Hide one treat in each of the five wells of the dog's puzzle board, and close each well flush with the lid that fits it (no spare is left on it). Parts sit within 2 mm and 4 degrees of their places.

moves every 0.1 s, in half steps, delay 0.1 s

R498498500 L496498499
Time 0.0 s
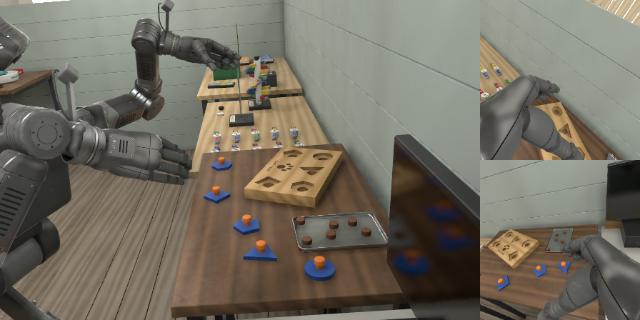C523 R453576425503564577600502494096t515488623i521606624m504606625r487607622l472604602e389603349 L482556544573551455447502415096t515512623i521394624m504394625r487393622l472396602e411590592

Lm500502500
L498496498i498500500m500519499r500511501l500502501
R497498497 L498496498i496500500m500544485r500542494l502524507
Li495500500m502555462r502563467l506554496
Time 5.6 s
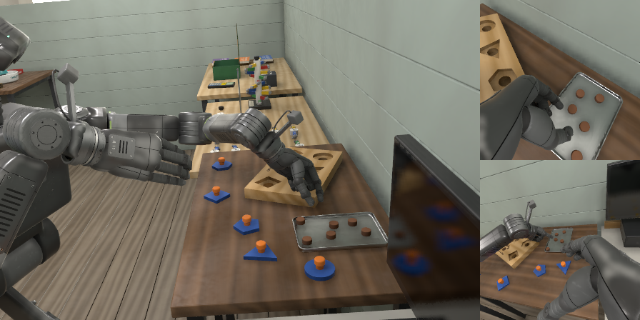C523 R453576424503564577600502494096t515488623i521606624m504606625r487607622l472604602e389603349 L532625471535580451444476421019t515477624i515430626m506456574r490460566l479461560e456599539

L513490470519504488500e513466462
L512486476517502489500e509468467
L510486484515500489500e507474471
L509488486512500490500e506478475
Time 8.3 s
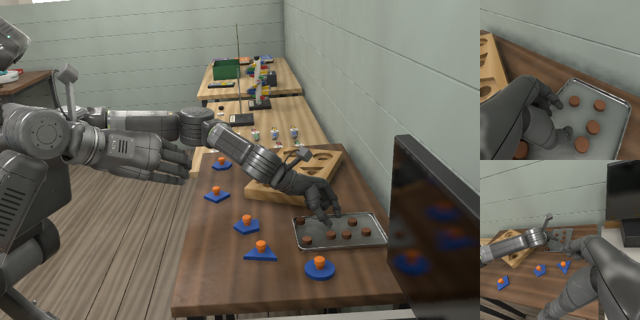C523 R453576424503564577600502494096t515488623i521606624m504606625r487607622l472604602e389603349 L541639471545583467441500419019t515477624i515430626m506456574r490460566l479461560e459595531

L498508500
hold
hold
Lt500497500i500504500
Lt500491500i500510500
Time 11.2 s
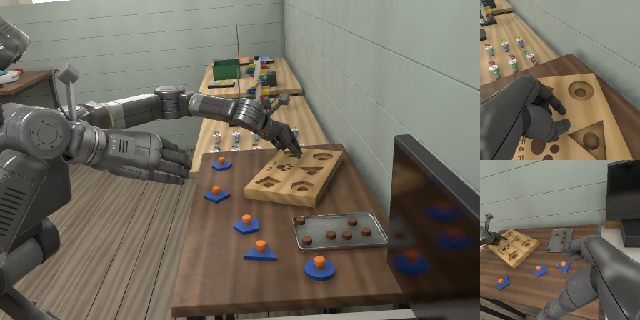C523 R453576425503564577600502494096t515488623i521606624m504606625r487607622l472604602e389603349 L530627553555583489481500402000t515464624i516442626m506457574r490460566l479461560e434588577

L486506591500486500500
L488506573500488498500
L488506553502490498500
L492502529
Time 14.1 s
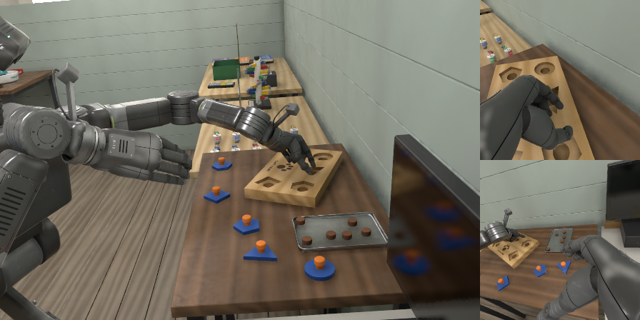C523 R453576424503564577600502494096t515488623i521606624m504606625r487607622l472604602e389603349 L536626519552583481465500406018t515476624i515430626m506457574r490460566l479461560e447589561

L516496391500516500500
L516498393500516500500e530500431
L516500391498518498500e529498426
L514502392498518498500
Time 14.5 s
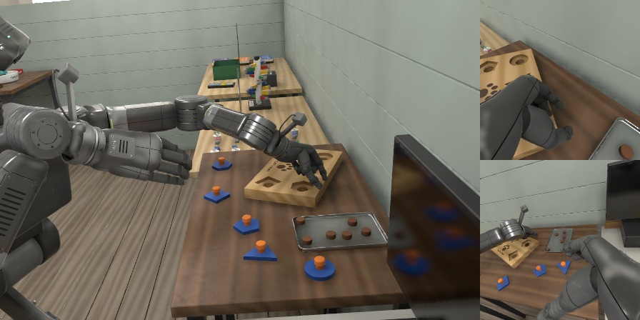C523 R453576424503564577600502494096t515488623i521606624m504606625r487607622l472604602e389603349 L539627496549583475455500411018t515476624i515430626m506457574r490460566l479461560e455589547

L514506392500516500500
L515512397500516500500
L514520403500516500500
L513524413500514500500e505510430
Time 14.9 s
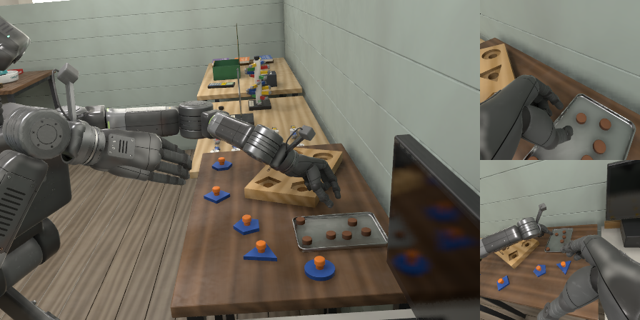C523 R453576424503564577600502494096t515488623i521606624m504606625r487607622l472604602e389603349 L543628474546583469444500417018t515476624i515430626m506457574r490460566l479461560e459591531

L509520430498512498500e505506440
L507514450498508498500
L502506474
L500500492500502500500
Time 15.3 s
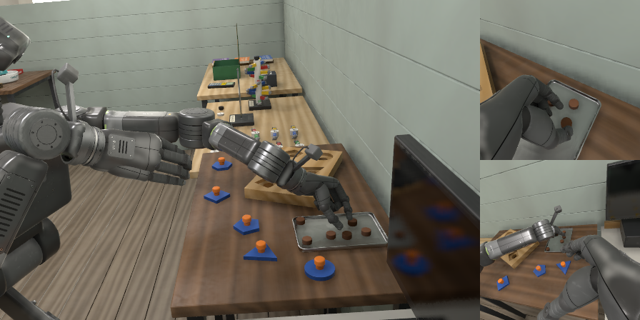C523 R453576424503564577600502494096t515488623i521606624m504606625r487607622l472604602e389603349 L545633460544583465438500422018t515476624i515430626m506457574r490460566l479461560e460592519

hold
hold
L498498502
hold
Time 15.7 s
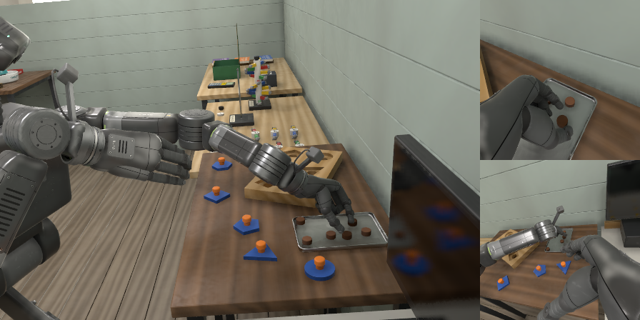C523 R453576424503564577600502494096t515488623i521606624m504606625r487607622l472604602e389603349 L545634457543583465437500422018t515476624i515430626m506457574r490460566l479461560e460592518

hold
L497498503
hold
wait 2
L503512507
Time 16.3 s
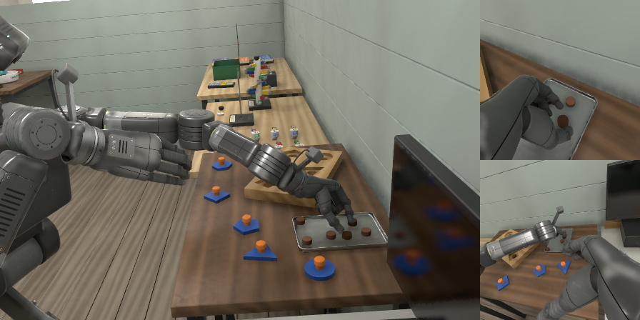C523 R453576424503564577600502494096t515488623i521606624m504606625r487607622l472604602e389603349 L545634458543583465437500422018t515476624i515430626m506457574r490460566l479461560e460593518

L506526510
L504532509
L500528502500500498500
L498516500
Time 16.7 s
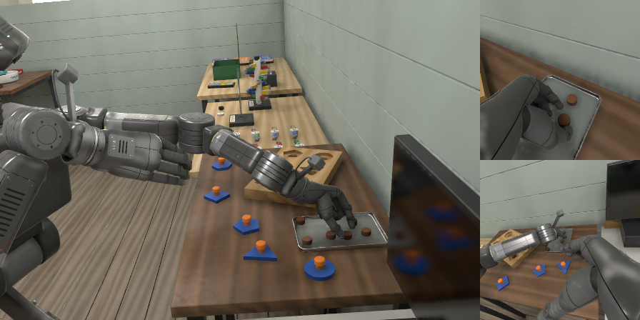C523 R453576424503564577600502494096t515488623i521606624m504606625r487607622l472604602e389603349 L546639459543583465437500422018t515476624i515430626m506457574r490460566l479461560e460595518

hold
hold
hold
Lt500496500i500504500
Lt500490500i501510500
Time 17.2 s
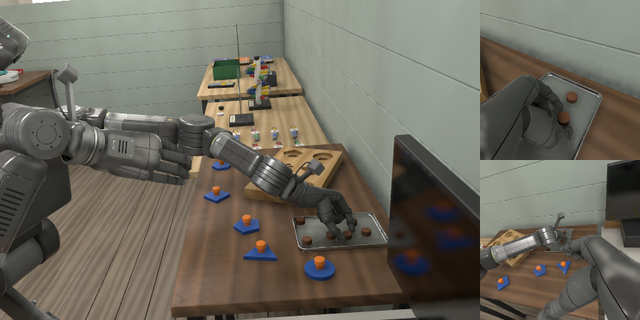C523 R453576424503564577600502494096t515488623i521606624m504606625r487607622l472604602e389603349 L546640459544583465437500422018t515476625i515430626m506457574r490460566l479461560e460596518

Lt500496499i500504499
Lt500492498i501508498m500500498r500500498l500500498
Lt500493498i501507498m500500497r500500497
L498498502t500495499i500504499m500500497l501500497
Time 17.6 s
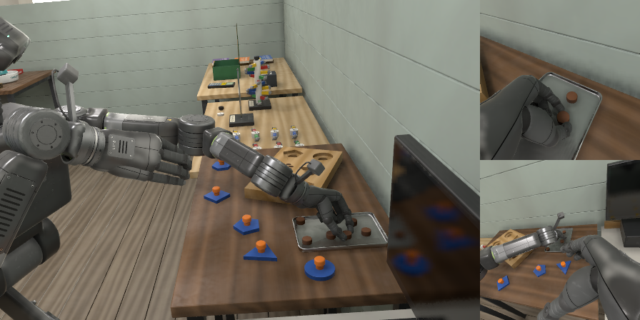C523 R453576424503564577600502494096t515488623i521606624m504606625r487607622l472604602e389603349 L546641459544583465437500422008t516470624i516437625m506457573r490460565l479461559e460596518

Lm500500497r500500497
Lm500500497l501499498
L497494503r500499498l500499498
L498482510
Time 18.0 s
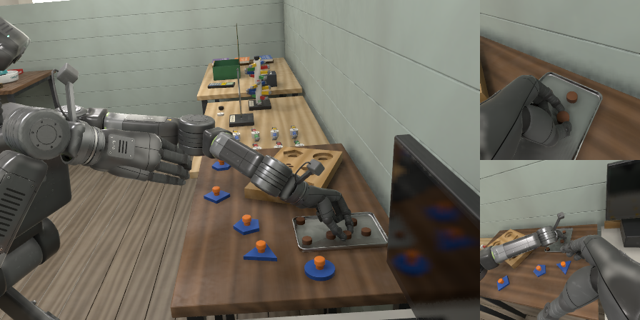C523 R453576424503564577600502494096t515488623i521606624m504606625r487607622l472604602e389603349 L546641459544583465437500422007t516469624i515437625m506456569r490460562l479460556e460596518

L496464520500498500500
L492450537500494500500
L487442557500490500500e500470545
L484450580500486500500e496472563
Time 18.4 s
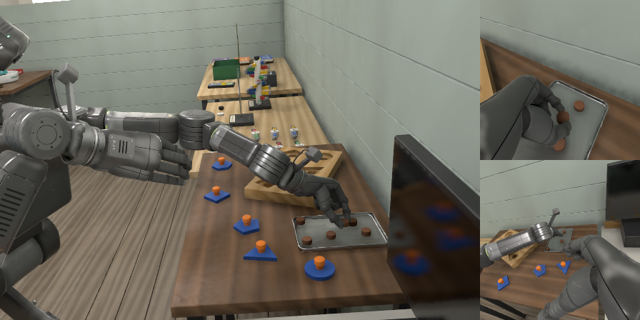C523 R453576424503564577600502494096t515488623i521606624m504606625r487607622l472604602e389603349 L545634464545583466439500421007t516469624i515437625m506456569r490459561l479460555e460594522

L480464598500484500500e489482575
L480480608500484500500e484494580
L480488608500484500500e478496579
L479496610500484502500e475498576
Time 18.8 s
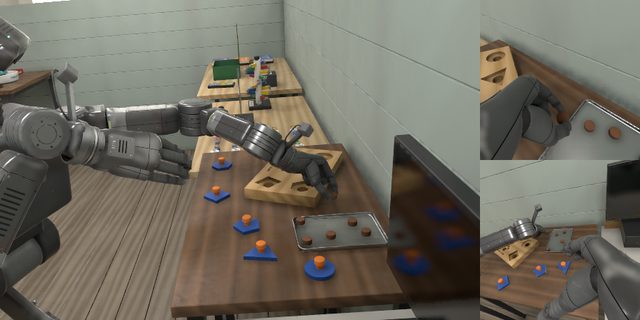C523 R453576424503564577600502494096t515488623i521606624m504606625r487607622l472604602e389603349 L542627485548583471448501415007t516469624i515437625m506456569r490459561l479460555e458590537

L479498610500484502500e471498575
L480498610500484500500e468500571
L478498610500484500500e467500566
L478496610500482500500e463498564
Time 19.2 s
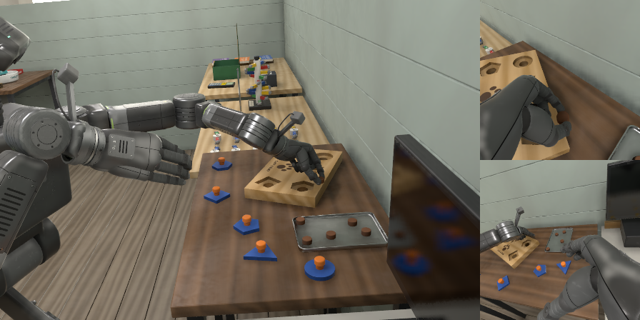C523 R453576424503564577600502494096t515488623i521606624m504606625r487607622l472604602e389603349 L538627508551583477458500409007t516469624i515437625m506456569r490459561l479460555e452589553

L478500610500482500500e465498558
L480496608500484500500
L480498608500484500500
L479498610502484500500
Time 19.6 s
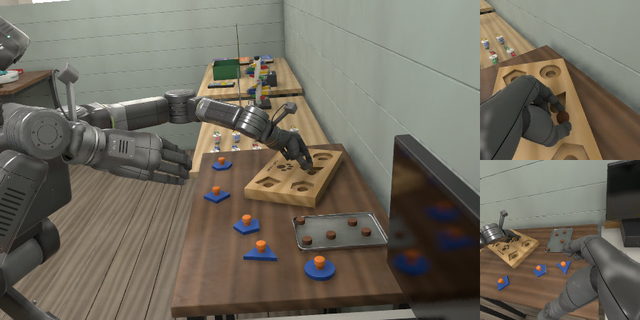C523 R453576424503564577600502494096t515488623i521606624m504606625r487607622l472604602e389603349 L534627531553583483470500405007t516469624i515437625m506456569r490459561l479460555e444589567

L478498608502484500500
L478500608500482500500
L478502606500482500500
L481506602500484500500
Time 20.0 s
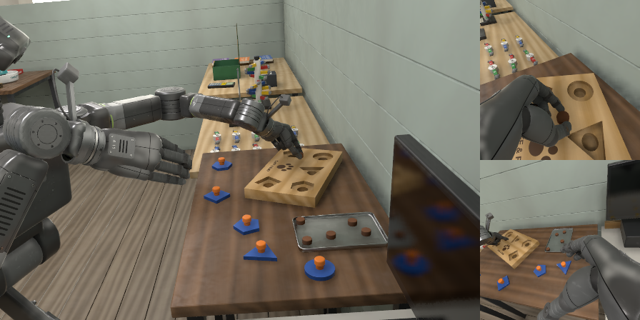C523 R453576425503564577600502494096t515488623i521606624m504606625r487607622l472604602e389603349 L530628554555583489481500402007t516469624i515437625m506456569r490459561l479460555e435589577

L481508592500486500500
L485508575500488500500
L488504555500492500500
L492500529500496500500
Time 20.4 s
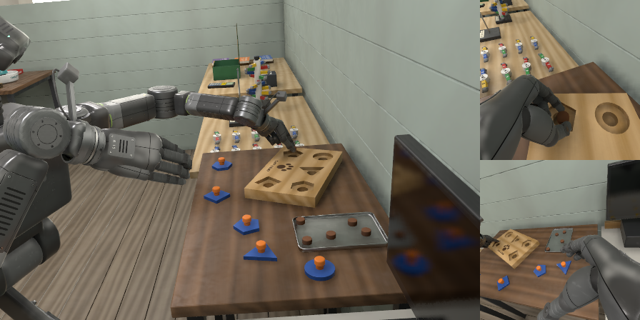C523 R453576425503564577600502494096t515488623i521606624m504606625r487607622l472604602e389603349 L528630570556583494490500401007t516469624i515437625m506456569r490459561l479460555e427589583

L496498509
hold
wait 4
L497494497
hold
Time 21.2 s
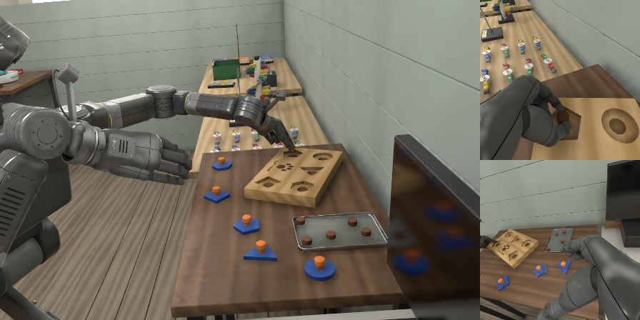C523 R453576425503564577600502494096t515488623i521606624m504606625r487607622l472604602e389603349 L527630574555583495492500400007t516469624i515437625m506456569r490459561l479460555e426589584

hold
hold
L500512498e505496497
L501526496
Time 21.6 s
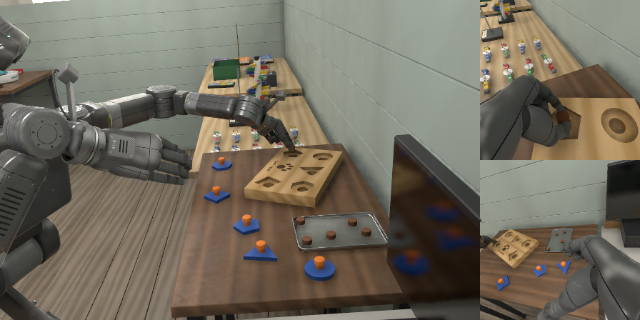C523 R453576425503564577600502494096t515488623i521606624m504606625r487607622l472604602e389603349 L527630574556583495492500400007t516469624i515437625m506456569r490459561l479460555e426589584

L501526496
L498518498
L498508500
hold
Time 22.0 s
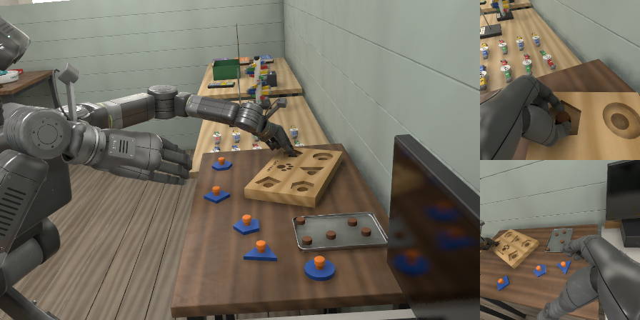C523 R453576425503564577600502494096t515488623i521606624m504606625r487607622l472604602e389603349 L527636574555583495492500400007t516469624i515437625m506456569r490459561l479460555e427589583

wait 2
Lt500498500i500502500
Lt499500500i500501500
Lt500501500i500499500
Lt500502500i500498500
hold
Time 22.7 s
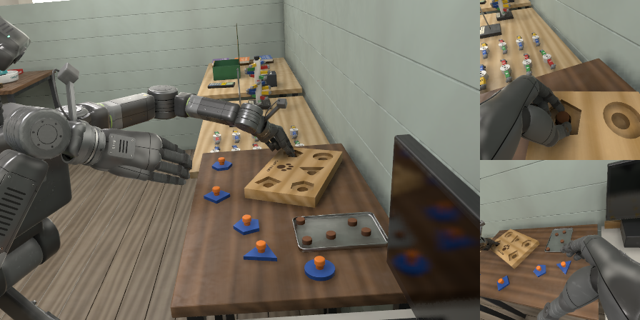C523 R453576425503564577600502494096t515488623i521606624m504606625r487607622l472604602e389603349 L527636574555583495492500400009t515470624i515436625m506457569r490459561l479460555e427589583

hold
Lt500501500i500499500m500500502r500500502l500500502
Lt500501500i500499500
L498494498t500502500m500501503r500500502
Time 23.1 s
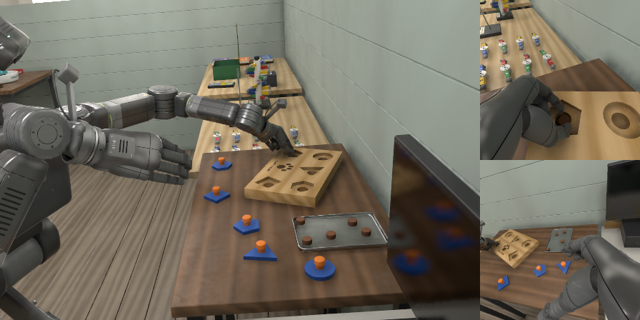C523 R453576425503564577600502494096t515488623i521606624m504606625r487607622l472604602e389603349 L527636574555583495492500400011t515472624i515435625m506457569r490459561l479460555e427589583

Lm500500502r500500502l500500502
L498490500495500503500i500499500m500500502r500500502
L498484502486502509500m500500502r500500502
L500480502477502513500m500500502
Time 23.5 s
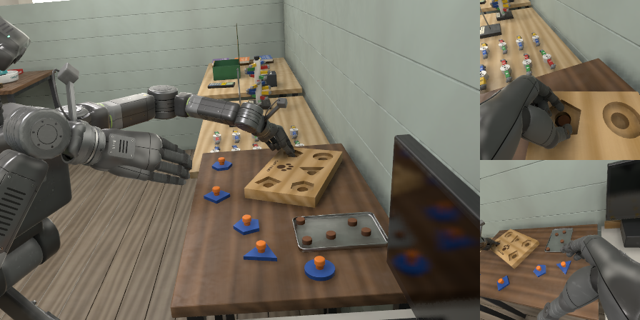C523 R453576424503564577600502494096t515488623i521606624m504606625r487607622l472604602e389603349 L528635573555583494492499400013t515473624i515433625m507457572r490459564l478460558e427589583

L500480502470502514500l500501501
L500482500470502514500
L498484500470504516500l501501501
L498486498475504513500
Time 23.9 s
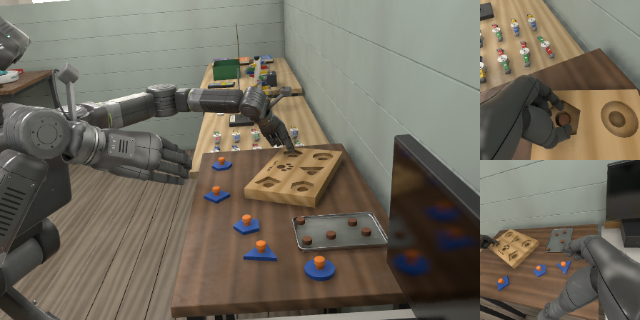C523 R453576425503564577600502494096t515488623i521606624m504606625r487607622l472604602e389603349 L527632573546586477491479403013t515473624i516433625m507457574r490459565l478461559e427587583

hold
hold
hold
L498504483t500503500i499497500
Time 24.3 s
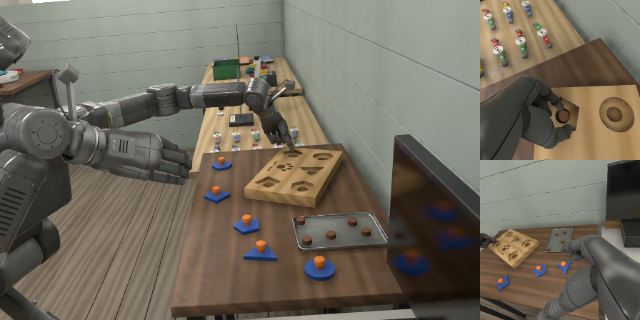C523 R453576425503564577600502494096t515488623i521606624m504606625r487607622l472604602e389603349 L527631573541585467491468406014t515473624i516433625m507457574r490459566l479461560e428587582

L498512471
L499514475
L498512489
L498508498
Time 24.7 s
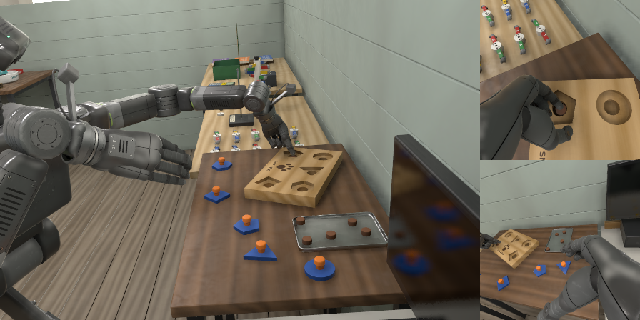C523 R453576424503564577600502494096t515488623i521606624m504606625r487607622l472604602e389603349 L528633569541585467491468406018t515476624i515430626m507457574r490459566l479461560e429588582

L496506499
L496502499
L496502501
L496500501i500499500
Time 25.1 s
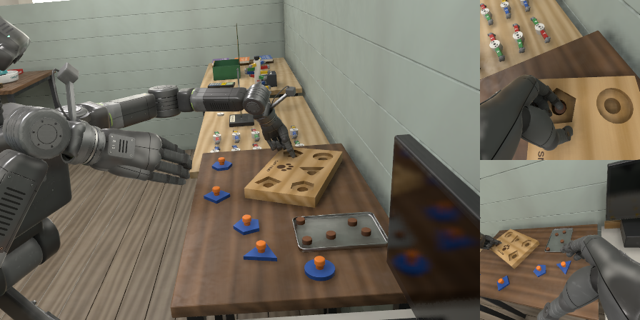C523 R453576425503564577600502494096t515488623i521606624m504606625r487607622l472604602e389603349 L527635569541585467491468406017t515476624i515431625m507457574r490459566l479461560e429588582

hold
L496496501
L496492501
L496488499i499497500
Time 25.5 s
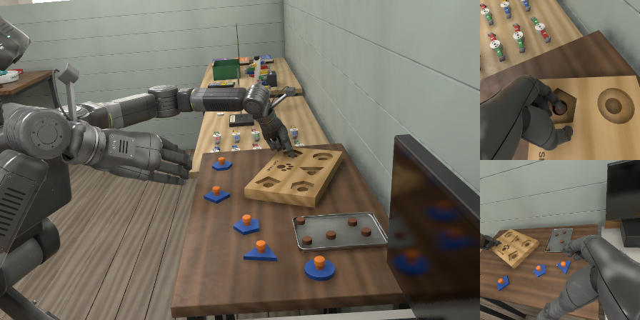C523 R453576425503564577600503494096t515488623i521606624m504606625r487607622l472604602e389603349 L527635569541585467491468406017t515476624i515431625m507457574r490459566l479461560e428588582

L498482502
L499478514i500500501
L500478527i500501500
L499484522
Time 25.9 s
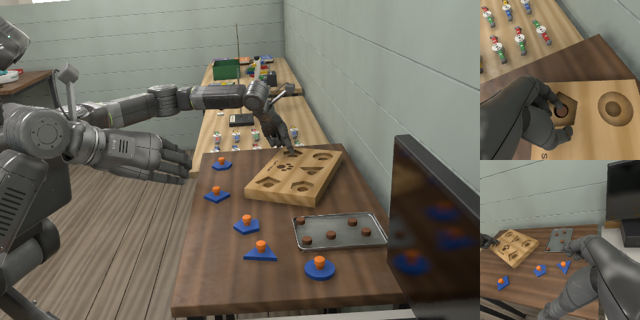C523 R453576424503564577600502494096t515488623i521606624m504606625r487607622l472604602e389603349 L527632571541585467491468406018t515476624i515429626m507457574r490459566l479461560e428587582

hold
hold
hold
L499504479
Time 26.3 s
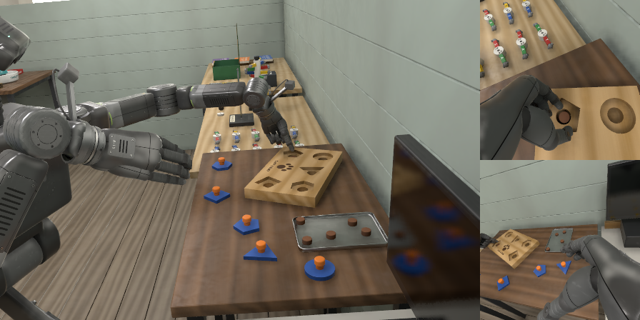C523 R453576425503564577600502494096t515488623i521606624m504606625r487607622l472604602e389603349 L527631573541585467491468406018t515476624i515430625m507457574r490459566l479461560e428587583

L500510465
L498514471
L497512487
L497510497
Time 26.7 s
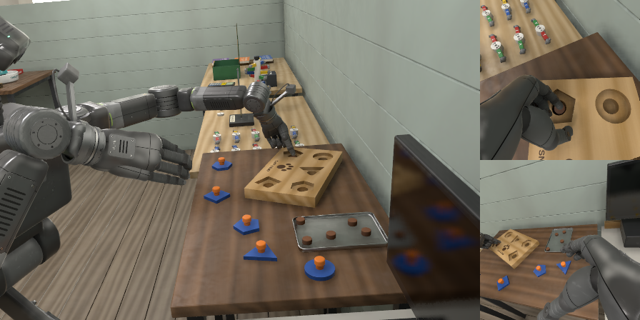C523 R453576424503564577600502494096t515488623i521606624m504606625r487607622l472604602e389603349 L527634569541585467491468406018t515476624i515430625m507457574r490459566l479461560e429588582

L498506500
L498502502
hold
L498498502
L496498501
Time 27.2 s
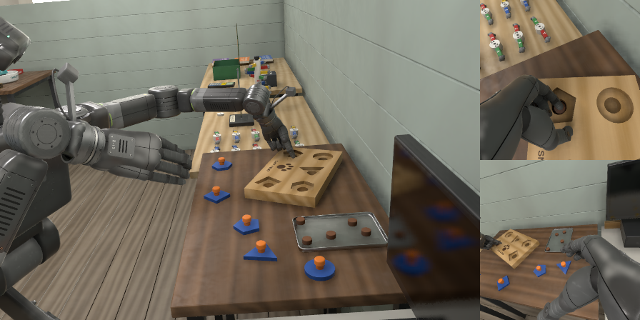C523 R453576424503564577600502494096t515488623i521606624m504606625r487607622l472604602e389603349 L527635569541585467491468406017t515476624i515431625m507457574r490459566l479461560e429588582

L496496501i500498501
L498492500
L498486500
L498482502
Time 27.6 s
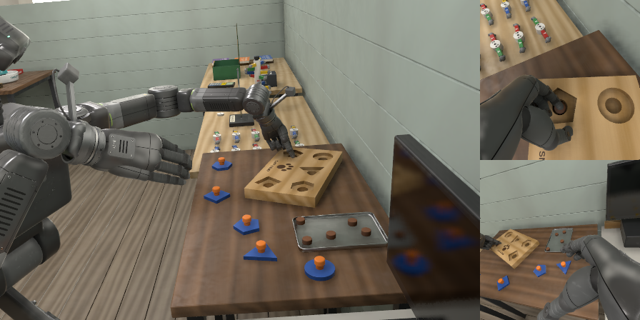C523 R453576425503564577600502494096t515488623i521606624m504606625r487607622l472604602e389603349 L527635569541585467491468406018t515476624i515430626m507457574r490459566l479461560e428588582

L499478514
L501478525
L500484520i500501499
hold
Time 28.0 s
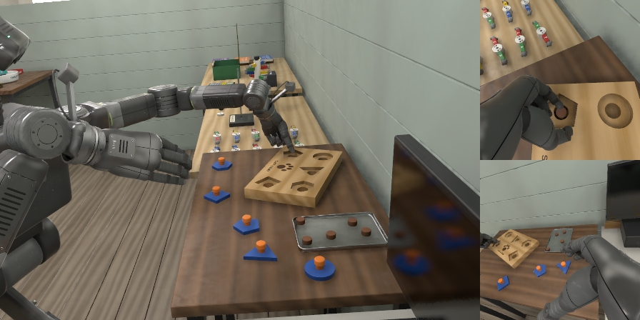C523 R453576425503564577600502494096t515488623i521606624m504606625r487607622l472604602e389603349 L527631572541585467491468406018t515476624i515429626m507457574r490459566l479461560e428588582

hold
L498496500
hold
L500492492
L503488476e510492492
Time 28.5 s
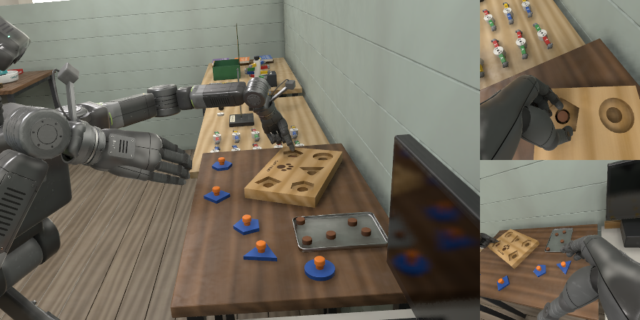C523 R453576424503564577600502494096t515488623i521606624m504606625r487607622l472604602e389603349 L528631573541585467491468406018t515476624i515430625m507457574r490459566l479461560e428587582

L509484453500502498500
L513484433503506497500
L516488418505510495500
L522490402508514494500
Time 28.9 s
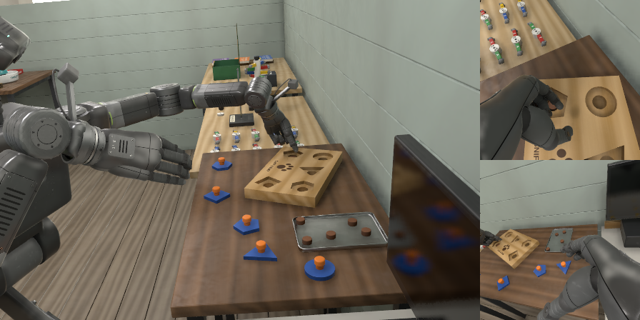C523 R453576424503564577600502494096t515488623i521606624m504606625r487607622l472604602e389603349 L530628563541585467488469406018t515476624i515430625m507457574r490459566l479461560e431586580

L523494397508514494500
L522496392508514492500
L522496392508514492500e541500456
L522496392508516492500e544498448
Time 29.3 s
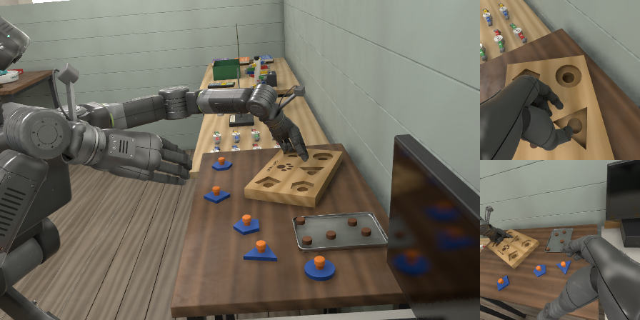C523 R453576424503564577600502494096t515488623i521606624m504606625r487607622l472604602e389603349 L535628542542585468477475406018t515476624i515430625m507457574r490459566l479461560e439588573

L524494393508516492500e543500444
L522496394508516492500e542502442
L522498394508514492500
L522496394508514492500
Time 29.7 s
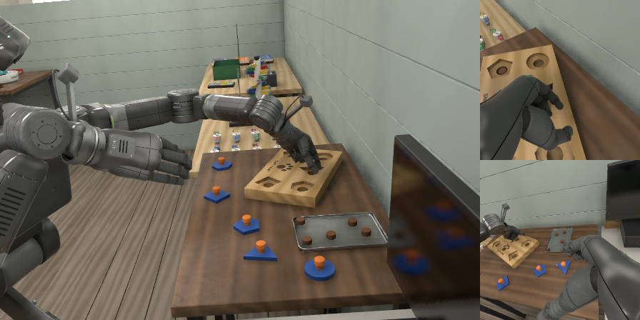C523 R453576424503564577600502494096t515488623i521606624m504606625r487607622l472604602e389603349 L540628520543584468466483408018t515476624i515430625m507457574r490459566l479461560e447587562

L524496393508514492500
L522500394508514493500
L522504394508516493500e530500421
L522506394508516492500e527500418
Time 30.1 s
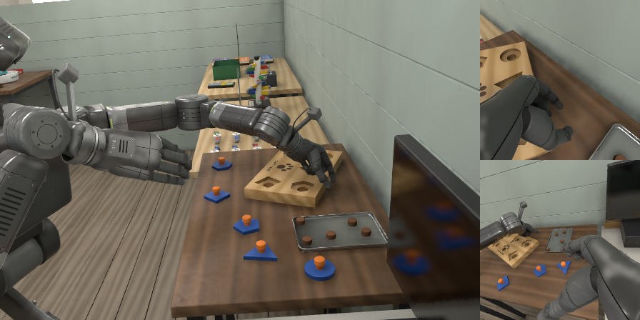C523 R453576424503564577600502494096t515488623i521606624m504606625r487607622l472604602e389603349 L545628498544584468456489411018t515476624i515430625m507457574r490459566l479461560e455589547

L522510400508514492500e521504417
L519518408508512492500
L515518423506512493500
L511514441505510495500
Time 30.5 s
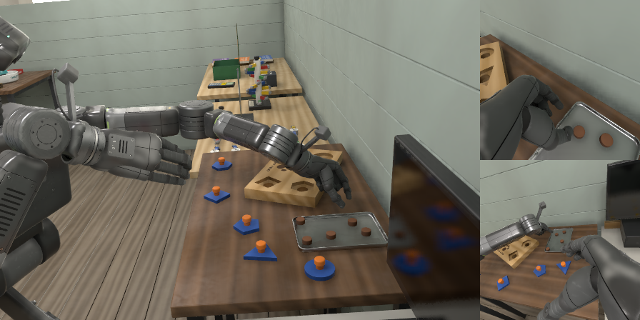C523 R453576424503564577600502494096t515488623i521606624m504606625r487607622l472604602e389603349 L550631478545583469447497415018t515476624i515430625m507457574r490459566l479461560e459589530

L508508463
L502504484500502498500
hold
hold
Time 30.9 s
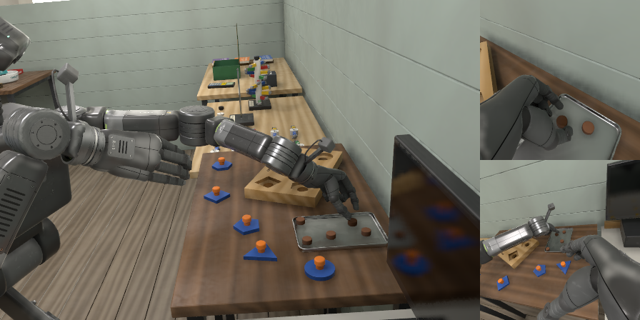C523 R453576424503564577600502494096t515488623i521606624m504606625r487607622l472604602e389603349 L552633471546583468444499417018t515476624i515430625m507457574r490459566l479461560e460591522

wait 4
L498498502
hold
hold
L501512506
L502526511502500498500
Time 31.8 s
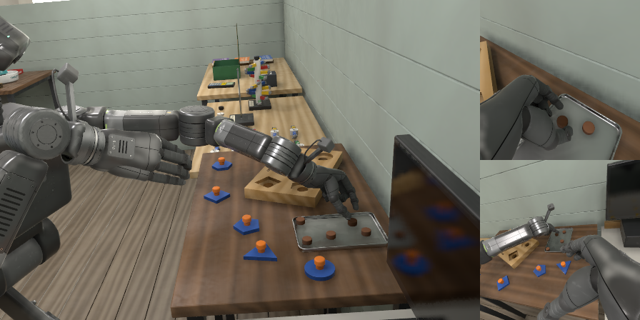C523 R453576424503564577600502494096t515488623i521606624m504606625r487607622l472604602e389603349 L552633471546583468444499417018t515476624i515430625m507457574r490459566l479461560e460591523

L502534511
L499528504
L498516502
hold
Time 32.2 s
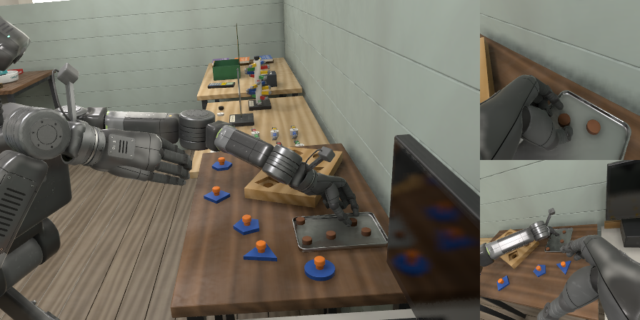C523 R453576424503564577600502494096t515488623i521606624m504606625r487607622l472604602e389603349 L553640473546583469444500417018t515476624i515430625m507457574r490459566l479461560e460595523

L498498502
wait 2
Lt500495500i500503500
Lt500490500i500509500
Lt500489500i500510500
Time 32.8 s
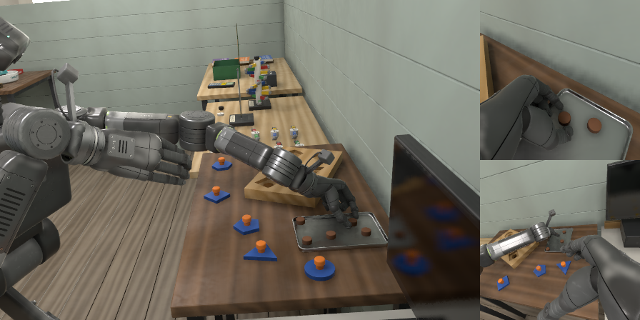C523 R453576424503564577600502494096t515488623i521606624m504606625r487607622l472604602e389603349 L552640473546583469444500417017t515476624i515431625m507457574r490459566l479461560e460595523

Lt500499500i500501500
Lt500496498i501503498m500499498r500500498l500500498
Lt500498499i501502499m500500497r500500497
Lt499496499i500504499m500500497l500500497
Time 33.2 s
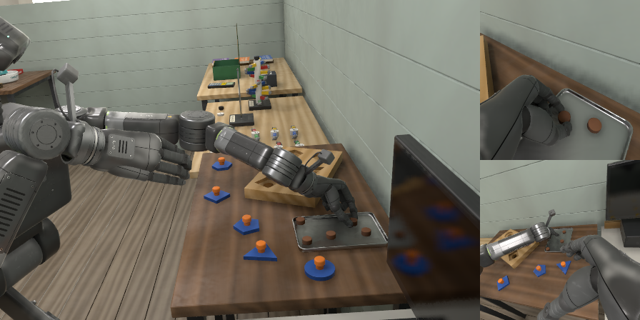C523 R453576424503564577600502494096t515488623i521606624m504606625r487607622l472604602e389603349 L552641473546583469444501417008t516470624i516436625m507457574r490459565l479461559e460595523

Li500503500m500500497r500500497
L497488503m500500497l500499498
L498472510t500496499r500499498
L499454524500498500500e500474520
